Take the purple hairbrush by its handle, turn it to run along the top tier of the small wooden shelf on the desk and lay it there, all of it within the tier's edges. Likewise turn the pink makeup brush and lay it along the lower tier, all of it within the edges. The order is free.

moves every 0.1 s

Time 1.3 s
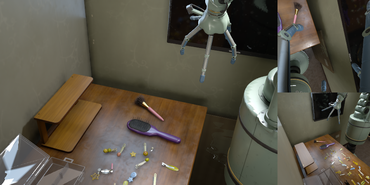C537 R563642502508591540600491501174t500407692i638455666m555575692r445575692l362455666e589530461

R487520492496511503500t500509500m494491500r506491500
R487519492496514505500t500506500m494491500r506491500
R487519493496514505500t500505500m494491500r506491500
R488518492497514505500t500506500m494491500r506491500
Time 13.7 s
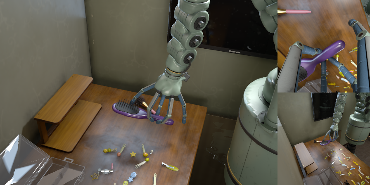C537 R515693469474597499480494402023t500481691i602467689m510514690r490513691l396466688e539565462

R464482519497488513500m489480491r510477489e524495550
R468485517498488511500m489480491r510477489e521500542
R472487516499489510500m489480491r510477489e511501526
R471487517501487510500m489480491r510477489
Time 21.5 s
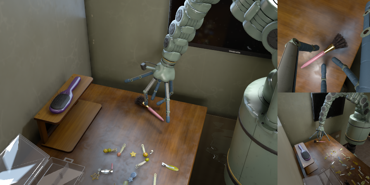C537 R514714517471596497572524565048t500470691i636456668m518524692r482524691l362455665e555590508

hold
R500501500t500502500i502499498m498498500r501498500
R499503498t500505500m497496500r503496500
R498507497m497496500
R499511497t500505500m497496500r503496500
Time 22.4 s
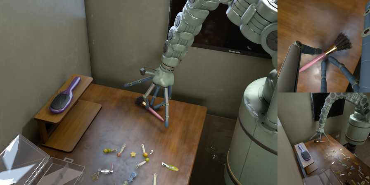C537 R513720516471596497572524565025t500482689i636456668m511515690r489515690l364456668e553596507

R500506499t500496502i502499497m502503502r498503502l497499498
R500503500
Ri503499497
Ri503499497
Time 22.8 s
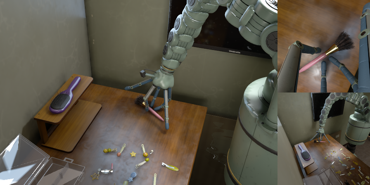C537 R514722516471596497572524565030t500478691i633457670m513517692r488517691l362455666e553598507

Ri503499497
Ri505498495
Rt500505500i506498495m497495500r502497501
R500501500
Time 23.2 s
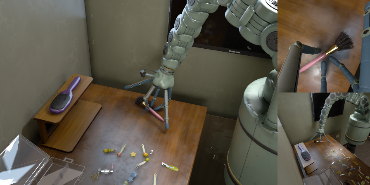C537 R514722516471596497572524565026t500481691i637456667m511515692r489516692l362455666e553598507

Rt500505500m496495500r503496500
R500502500t500505500m497495500r503496500
Rt500505500m497495500r503496500
Rt500505500m496495500r503496500
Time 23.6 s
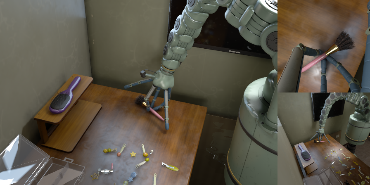C537 R514722516471596497572524565014t500486692i638455665m507510692r492510691l362455666e553598507

Rt500500499m499499499r503496500
R499501500t500506497i499500501m496495497r502497498
R499499500t500518492i493502506m491488493r508489494l504501503
R500496500t500529487i491503508m486481490r512483490l508503507
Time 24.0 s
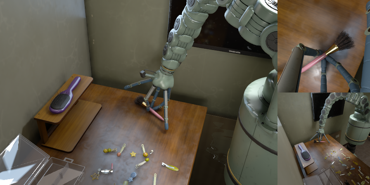C537 R513722516471596497572524565011t500487691i637456667m506509691r494509691l363456667e553598507

R500490500t500531485i491503507m485479488r514481489l511504509
R500483500i491503507l508502506
R500478499i491503507m486480489l504501503
R501477499i491503507m486480489l501500500
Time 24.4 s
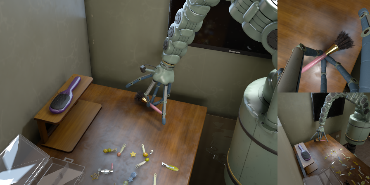C537 R514715516471596498572523565009t500487691i623460678m506508691r494508690l382462682e554592507

R500481501i490503506m486480489
Ri490503506m487480489r512481490l498499499
Ri491503505m487480489r512481490
Ri490503505m487480489r512481490
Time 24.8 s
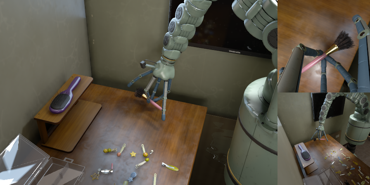C537 R514711516471596497572524565009t500487691i611464685m506508691r494508690l384462684e554588507

R500500500t500530485m487480489r512481490l496499497
R499499499i494502503m487480489r512481490
R493495496500501501500m487480489r512481490
R485491491500503502500i498501501m487480489r512481490
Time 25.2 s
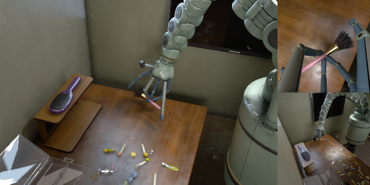C537 R512710515470595498572524565009t500487691i603466689m506508691r494508690l386463685e554587506

R478493486499508505500m488479489r512481490
R474497482499512509500m488479489r511481490
R472500481500514511500m488479489r511481490
R471501481502515512500m488479489r511481490
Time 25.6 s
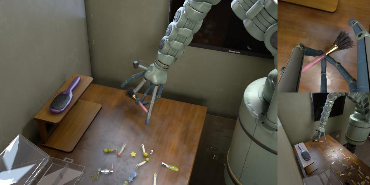C537 R500709509459591503579534552009t500487691i603467689m506508691r494508690l386463685e554588502

R468502481502517510500m488479489r511481490
R466504478501518508500m488479489r511481490
R463506477498518506500m488479489r511481490e477514469
R461506477495518504500m489479489r511481490e462509467
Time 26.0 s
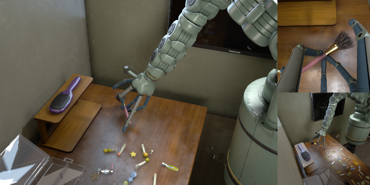C537 R485710500452587513585542530009t500487691i603467689m506508691r494508690l386463685e550595492

R458506480495518505500m489479489r511480490e461510463
R458506481496518506500m489479489r511480490e465513459
R462507482497518508500m489479489r510480490e470517456
R463508485498517509500m489479490r510480490e471519455
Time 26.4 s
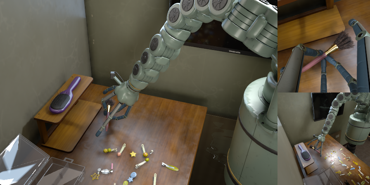C537 R469713493449584520586551505009t500487691i603467689m506508691r494508690l386463685e535600475

R463508486500517509500m489479490r510480490e466518455
R462508487502516510500m489479489r510480489e461519457
R465509490504515509500m489479489r510480490e463521456
R468508493504514508500m490478489r510480490e469522456
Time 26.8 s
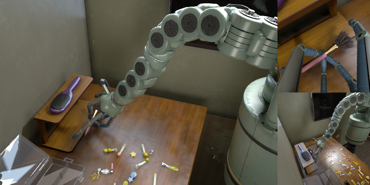C537 R453716489445577534578561488009t500487691i603467689m506508691r494508690l386463685e520608457

R471508496503511506500m490478489r510480490e472522464
R474509499503507504500m490478489r510480490e478522472
R479507502502504502500m490478489r509480490
R485505501m490478489r509480490
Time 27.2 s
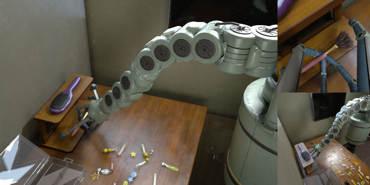C537 R443719489445573541574565482009t500487691i603467689m506508691r494508690l386463685e512616445

R491502501m490478489r509480490
Rm490478489r509480490
R500501500m490478489r509480490
Rt500530484m491478489r509480490
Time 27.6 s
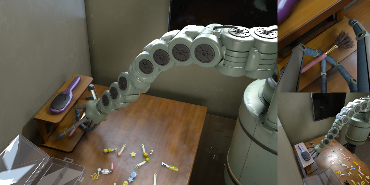C537 R442719490445573541573566482009t500487691i603467689m506508691r494508690l386463685e510618444

Rm491478489r509479490
R500500500t500519492m494486494r505487495l497499498
Rt500503499m499498499r501498499l499500500
Rt500499500m500501500r500501500
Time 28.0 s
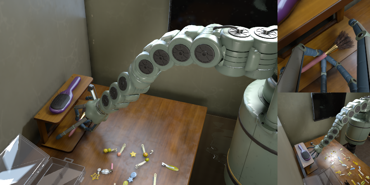C537 R441719490445573541573566482011t500486692i603467689m506508691r494508691l386463685e510618444

Rt500499500m501501500r499501500
Rt500499500m501501500r499502500l501500500
Rt500498500m501502500r499502500l502501502
Rt500493499i515495492m506508499r495507500l490497493
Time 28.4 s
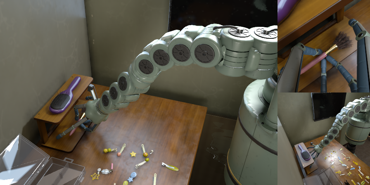C537 R441719490445573541573566482016t500483692i603467689m508510691r493510690l387463686e510618444

Rt500491500i520494489m507510500r492511501l482494487
Rt500494500i520494488r491513501l485495489
Ri519494486r490513502l486495489
Ri515495488r490513503l491497492
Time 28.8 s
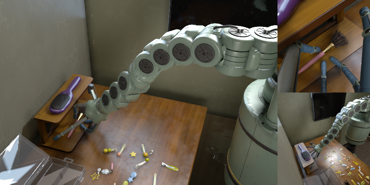C537 R441718490445572541573566482032t500476692i630458673m514520691r489515688l367457671e510618444

R501501499i511496491r490514504l493498493
R502501499r490514505l496499496
R503500498i502499498r490514505
R503499498r489514505
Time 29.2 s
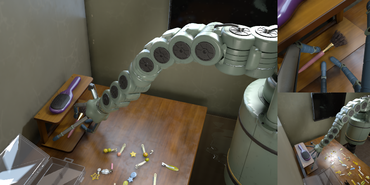C537 R442718489445573541573566482034t500476692i637455666m514520691r488517690l362455665e511617444

R502498499i501500499r489515505
R503498499499500500500
R507497498496502499500
R513496496493504499500
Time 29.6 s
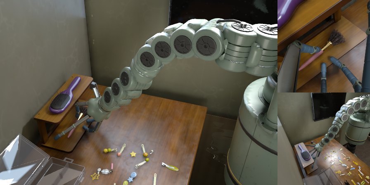C537 R444716489446575539573564478039t500476691i638455665m514520691r483523692l362455665e512614446

R519493495490506499500
R526490494487507499500r496506502
R529483492485508499500r503496499
R533480492483508499500r507490498
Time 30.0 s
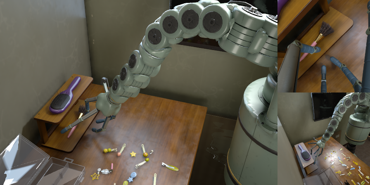C537 R456712485451581530571558460043t500476691i638455665m514520691r480528694l362455665e518603454

R533476492483508500500r507490497
R532475492484507500500
R529474492486506500500r502497499
R525477494488505500500
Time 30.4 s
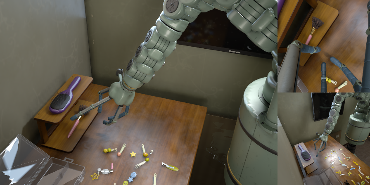C537 R467703481452586519566550444037t500476691i638455665m514520691r485520691l362455665e531590470

R521481495490504500500
R515485497493503500500
R508492499
hold
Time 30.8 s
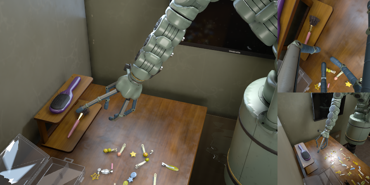C537 R474697479452587513563544436036t500476691i638455665m514520691r486520691l362455665e538584476

hold
hold
hold
hold
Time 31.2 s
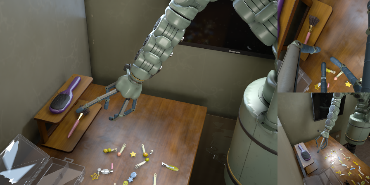C537 R474697479453587513563544436036t500476691i638455665m514520691r486520691l362455665e537584476

hold
hold
hold
hold
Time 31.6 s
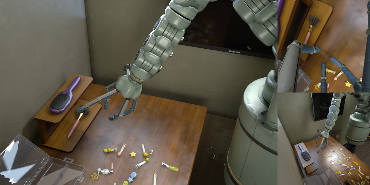C537 R474697479453587513563544436036t500476691i638455665m514520691r486520691l362455665e537584476

done
